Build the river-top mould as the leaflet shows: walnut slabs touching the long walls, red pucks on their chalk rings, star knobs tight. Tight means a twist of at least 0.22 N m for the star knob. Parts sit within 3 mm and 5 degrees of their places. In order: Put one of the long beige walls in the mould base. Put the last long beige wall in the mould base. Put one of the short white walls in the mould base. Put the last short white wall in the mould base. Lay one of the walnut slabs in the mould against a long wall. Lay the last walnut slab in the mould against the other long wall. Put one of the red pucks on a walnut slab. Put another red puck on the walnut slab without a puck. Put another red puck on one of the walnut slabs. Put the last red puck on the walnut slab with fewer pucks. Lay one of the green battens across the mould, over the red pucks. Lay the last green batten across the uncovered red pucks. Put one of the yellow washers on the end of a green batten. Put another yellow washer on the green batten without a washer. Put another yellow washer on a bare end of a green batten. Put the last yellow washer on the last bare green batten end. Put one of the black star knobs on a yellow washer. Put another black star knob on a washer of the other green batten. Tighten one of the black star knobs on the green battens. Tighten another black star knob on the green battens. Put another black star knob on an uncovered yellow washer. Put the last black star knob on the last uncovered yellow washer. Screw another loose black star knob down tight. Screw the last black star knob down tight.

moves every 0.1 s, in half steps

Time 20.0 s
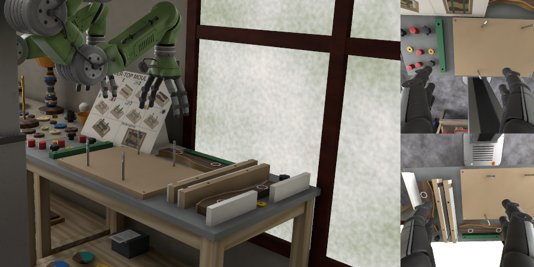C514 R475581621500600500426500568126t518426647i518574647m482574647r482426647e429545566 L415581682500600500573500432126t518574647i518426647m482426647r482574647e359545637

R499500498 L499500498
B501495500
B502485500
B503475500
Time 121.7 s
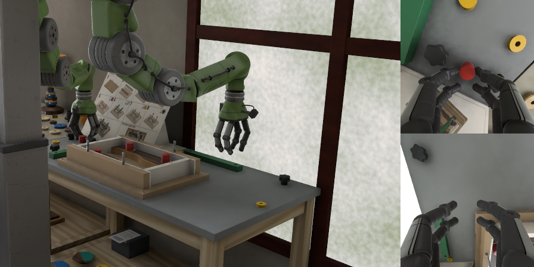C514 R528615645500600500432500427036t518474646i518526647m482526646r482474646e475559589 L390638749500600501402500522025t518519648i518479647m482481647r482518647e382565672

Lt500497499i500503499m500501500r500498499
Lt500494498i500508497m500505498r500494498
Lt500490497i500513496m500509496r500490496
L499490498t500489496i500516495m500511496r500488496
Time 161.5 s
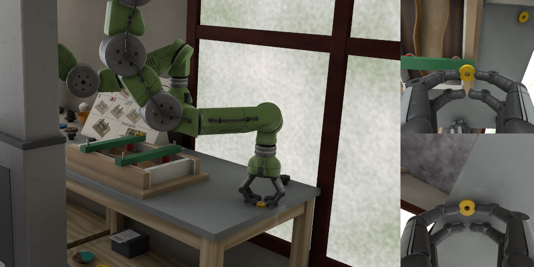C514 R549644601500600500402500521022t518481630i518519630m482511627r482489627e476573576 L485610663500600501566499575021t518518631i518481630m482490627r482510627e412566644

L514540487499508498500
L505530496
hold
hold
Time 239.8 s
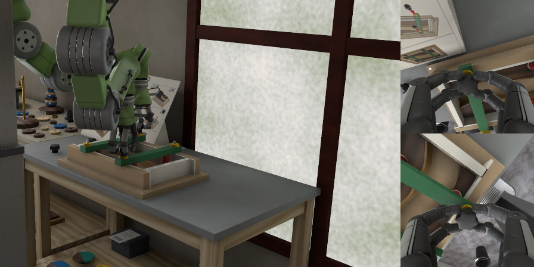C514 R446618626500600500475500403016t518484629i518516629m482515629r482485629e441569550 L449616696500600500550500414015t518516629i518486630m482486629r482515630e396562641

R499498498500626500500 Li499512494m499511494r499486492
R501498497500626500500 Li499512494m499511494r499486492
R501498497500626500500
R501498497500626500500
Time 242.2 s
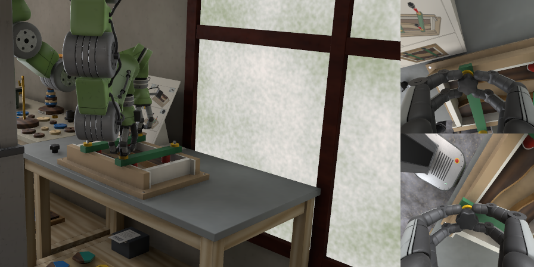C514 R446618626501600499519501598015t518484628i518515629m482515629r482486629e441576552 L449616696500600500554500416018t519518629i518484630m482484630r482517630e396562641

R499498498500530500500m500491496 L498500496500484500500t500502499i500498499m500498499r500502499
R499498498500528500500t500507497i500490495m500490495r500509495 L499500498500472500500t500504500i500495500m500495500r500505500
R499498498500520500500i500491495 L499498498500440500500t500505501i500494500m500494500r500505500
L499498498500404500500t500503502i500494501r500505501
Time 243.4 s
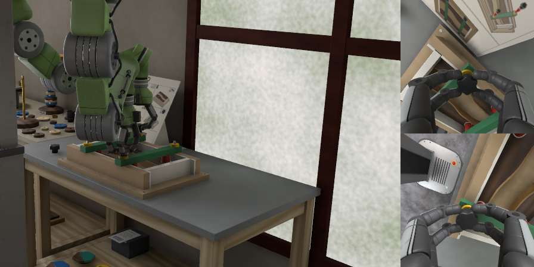C514 R446618626500600499533501594015t518484629i518514628m482515629r482486628e441576553 L449616696500600500600500500018t519517631i518483631m482483631r482517631e397564641

Lt500495495i500509493m500510493r500491493
L499498498500504500500t500496497i500506496m500507496r500493496
L499496498500512500500t500494498i500508497m500508497r500492497
L499496498502524499500
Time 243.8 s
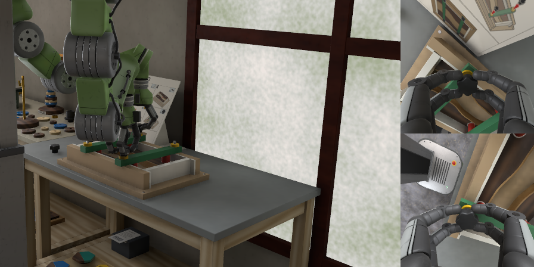C514 R446618626500600499533501594015t518484629i518514628m482515629r482486628e441576553 L449616696499600500600501494015t519516629i518485629m482485629r482516629e397564641

L499496498502530499500r500492497
L499496498500530500500
L499498498500530500500
L499498498500528500500
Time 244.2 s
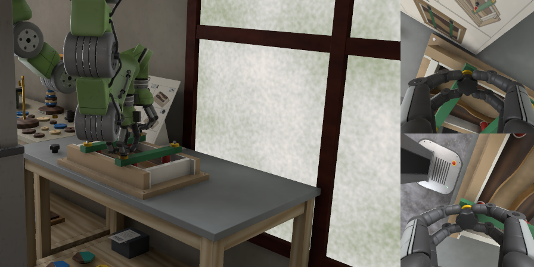C514 R446618626500600499533501594015t518484629i518514628m482515629r482486628e441576553 L449616696500600500596500472015t519515630i518485629m482485629r482516629e397564641

L499498498500518500500
hold
hold
L499498498500510500500
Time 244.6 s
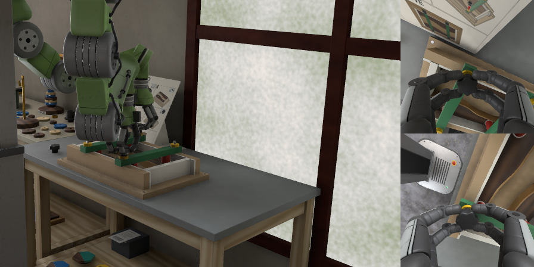C514 R446618626500600499533501594015t518484629i518514628m482515629r482486628e441576553 L449616696500600500594500467015t519515630i518485629m482485629r482516629e397563641

L499498498500524500500
L499498498500548500500
L499498498499568498500
L499498498499580498500
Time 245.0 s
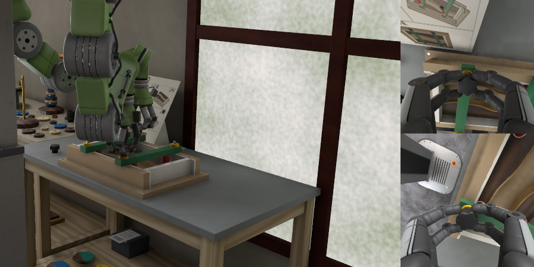C514 R446618626500600499533501594015t518484629i518514628m482515629r482486628e441576553 L449616696500600500576500435015t519515630i518485629m482485629r482516629e397563641

L499498498500578500500i500508496m500509495r500491496
L499498498500566500500t500494496i500510495m500511494r500490495
L498498496500548500500t500495497i500508496m500509496r500491496
L499496498500526500500i500507497m500508497r500492497
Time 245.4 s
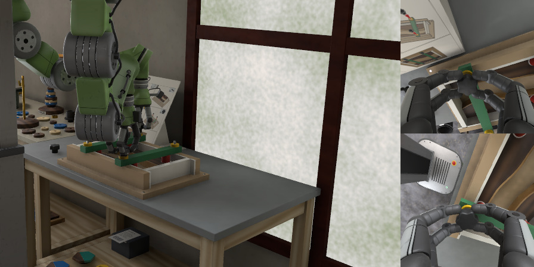C514 R446618626500600499533501594015t518484629i518514628m482515629r482486628e441576553 L449616696500600500543500410014t519515629i518485629m482485629r482515629e396562641

hold
Lm500508496
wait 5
Rt501508496i500492496r500508496
hold
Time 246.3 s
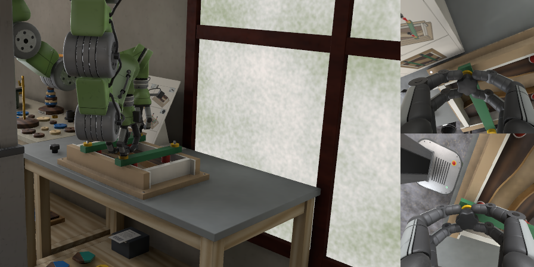C514 R446618626500600499533501594014t518484629i518514629m482515629r482486628e441576553 L449616696500600500541500409014t519515629i518485629m482485630r482516630e397562641

hold
L499496498502498499500t500498499i500504498m500504498r500496498
L499496498502494499500t500500499i500501500m500501500r500499500
L499496498500492500500t500501500i500499500m500499500r500501500
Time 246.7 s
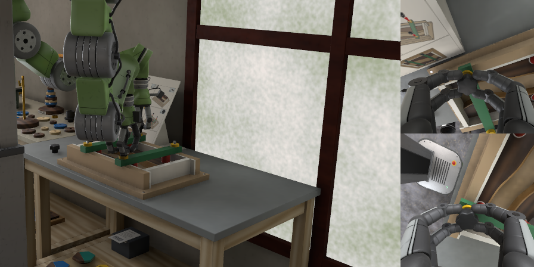C514 R446618626500600499533501594013t519485628i518514629m482515629r482486628e441576553 L449616696500600500543500410016t519516630i518485630m482484630r482516630e396562640

L499498498500492500500t500501500i500498500m500499500r500501500
L499498498500486500500t500502500i500498500m500498500r500502500
L499498498500472500500t500503500i500497500m500497500r500503500
L499498498500434500500t500504500i500496500m500496500r500504500
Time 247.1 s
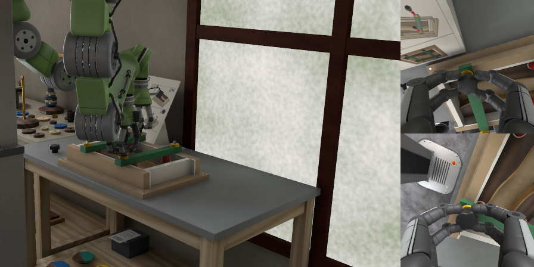C514 R446618626501600499533501594013t519485628i518514629m482515629r482486628e441576553 L449616696500600500553500415021t519519630i518482630m482481630r482519630e396562641

L499498498500398500500i500496499m500497499r500504499
L499498498500380500500i500498500r500502500
L498500496500376500500m500499500
L498498496500376500500i500499501
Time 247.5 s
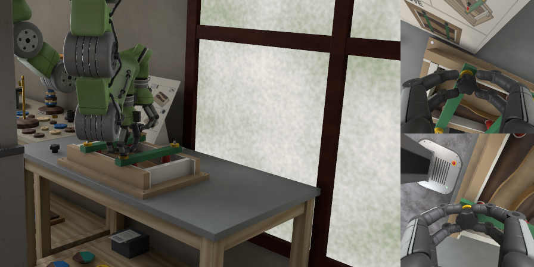C514 R446618626500600499533501594013t519485628i518514629m482515629r482486628e441576553 L449616696500600500597500477027t519522630i518479630m482479630r482522630e397563641

L499498498500376500500
L499498498500374500500t499500501m500500501
L499500498500374500500
L499498498500376500500
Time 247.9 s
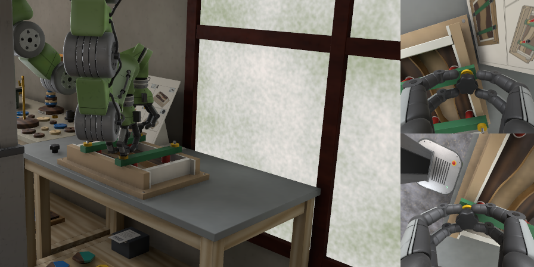C514 R446618626500600499533501594013t519485628i518514629m482515629r482486628e441576553 L450616696500600500579500561028t518522631i518478630m482478631r482522630e397565641

L499498498501376502500
L499498498501374502500
L499498498500374500500
L499498498500374500500
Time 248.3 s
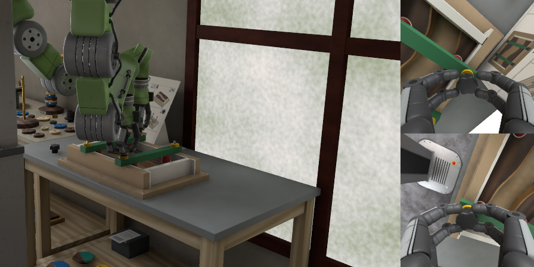C514 R446618626500600499533501594013t519485628i518514629m482515629r482486628e441576553 L449616696500600500503500600028t518522631i518478630m482478631r482522630e397566641

L499498498500376500500
Rm500489494 L499498498500376500500
L499498498500374500500
L499500498500374500500
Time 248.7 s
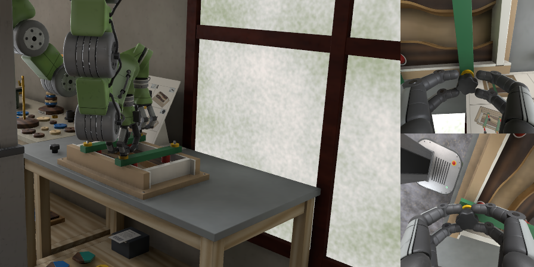C514 R446618626500600499533501594013t519485628i518514629m482515629r482486628e441576553 L449616696500600500425500566028t518522631i518478630m482478631r482522630e397566641

L499498498500376500500
L499498498500376500500
L498498496500374500500
L499498498500374500500
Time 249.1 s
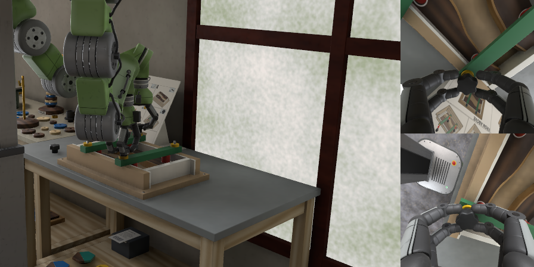C514 R446618626500600499533501594013t519485628i518514629m482515629r482486628e441576553 L449616696500600500401500484028t518522631i518478630m482478631r482522630e397567641

L499498498500374500500
L499498498500376500500
L498500496500382500500
L499498498502410499500
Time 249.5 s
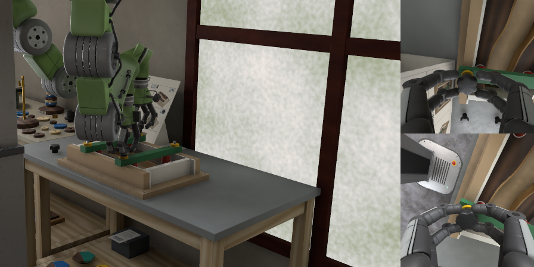C514 R446618626500600499533501594013t519485628i518514629m482515629r482486628e441576553 L450616696500600499448500414028t518522631i518478630m482478631r482522630e397567641

L499498498502446499500t500497500i500503500m500503500r500498501
Lt500491500i500508500m500509500r500492501
L499498498500500500500t500495500i500506500m500505500r500494500
Rt499506497i501492496m501489495r501509495 L499498498500508500500t500499498i500504498m500504498r500496498
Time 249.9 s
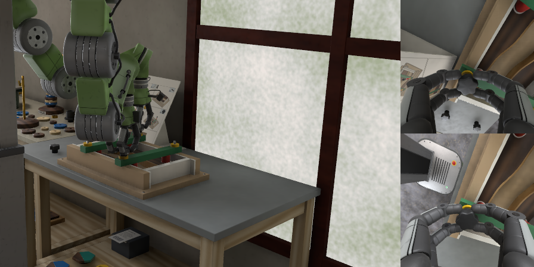C514 R446618626500600499533501594013t519485628i518514629m482515629r482486628e441576553 L450616696500600500469500405018t518517631i518483631m482483631r482517631e397568641

L499498498500508500500t500496496i500508495m500508494r500493495
L499498498500512500500t500493495i500511493m500511493r500489493
L499498498500524500500t500496498i500507496m500508496r500493496
L499496498500562500500
